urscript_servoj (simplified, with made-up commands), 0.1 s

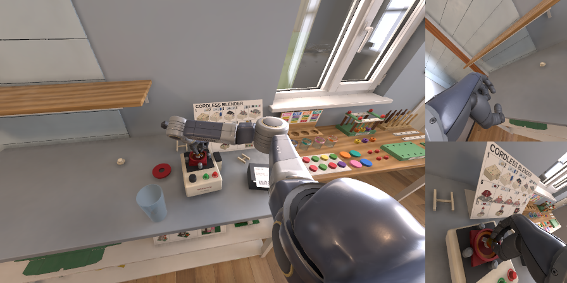R joints 34 85 -92 75 50 -97 107, 593 -275 154, 1 -1 -100, 41 -91 1, 6, tips 12 38 122, 23 58 124, 6 60 125, -10 41 57, -21 41 52. L joints 69 66 -47 121 50 -91 29, 481 319 333, 34 3 -94, -94 -8 -34, 15, tips 17 -25 106, 17 -68 108, 6 -44 74, -10 -40 66, -21 -39 59. Torso joints 603. Base. Head -33 39. Camera 106 -45 655, 65 -42 -64, -54 -84 0
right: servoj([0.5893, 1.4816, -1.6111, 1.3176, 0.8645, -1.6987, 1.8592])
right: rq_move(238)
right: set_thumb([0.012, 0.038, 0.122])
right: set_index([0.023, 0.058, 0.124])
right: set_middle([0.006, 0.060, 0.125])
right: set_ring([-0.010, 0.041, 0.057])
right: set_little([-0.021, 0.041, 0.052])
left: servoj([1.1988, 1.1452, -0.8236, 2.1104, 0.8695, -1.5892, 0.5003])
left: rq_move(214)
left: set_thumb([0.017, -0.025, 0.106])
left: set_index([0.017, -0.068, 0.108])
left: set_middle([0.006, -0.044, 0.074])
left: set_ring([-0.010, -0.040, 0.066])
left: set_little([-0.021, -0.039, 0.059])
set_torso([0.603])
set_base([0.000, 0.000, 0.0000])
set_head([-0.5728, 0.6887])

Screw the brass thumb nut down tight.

right: servoj([0.5905, 1.4764, -1.6145, 1.3170, 0.8670, -1.6942, 1.8549])
right: rq_move(254)
right: set_thumb([0.016, 0.040, 0.121])
right: set_index([0.023, 0.060, 0.124])
right: set_middle([0.006, 0.060, 0.124])
right: set_ring([-0.009, 0.039, 0.060])
right: set_little([-0.021, 0.040, 0.056])
left: servoj([1.1975, 1.1469, -0.8231, 2.1097, 0.8698, -1.5900, 0.5015])
left: set_index([0.017, -0.068, 0.107])
left: set_little([-0.021, -0.039, 0.058])
